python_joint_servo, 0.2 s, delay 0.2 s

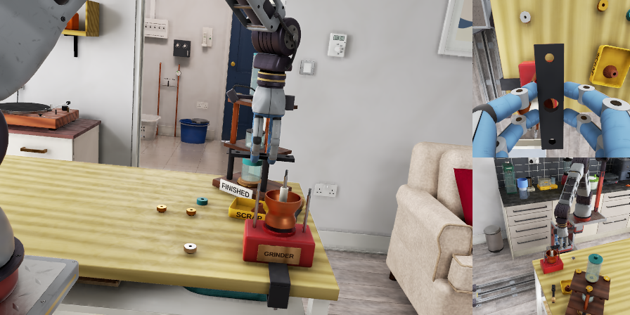R joints 42 34 92 0 54 -42, 677 -398 219, 1 0 -100, 100 1 1, 24, tips 19 -20 146, 18 20 146, -18 20 146, -18 -20 146. Torso joints 507. Base. Camera -230 -342 454, 96 0 -26, 3 -100 10
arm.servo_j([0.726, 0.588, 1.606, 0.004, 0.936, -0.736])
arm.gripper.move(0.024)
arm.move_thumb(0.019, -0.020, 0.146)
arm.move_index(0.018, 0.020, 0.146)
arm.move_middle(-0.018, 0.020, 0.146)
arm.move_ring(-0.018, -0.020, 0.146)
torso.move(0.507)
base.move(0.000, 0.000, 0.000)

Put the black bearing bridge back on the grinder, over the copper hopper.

arm.servo_j([0.810, 0.590, 1.555, 0.002, 0.986, -0.818])
arm.gripper.move(0.009)
arm.move_thumb(0.019, -0.006, 0.140)
arm.move_index(0.018, -0.002, 0.137)
arm.move_middle(-0.018, -0.002, 0.137)
arm.move_ring(-0.018, 0.002, 0.137)
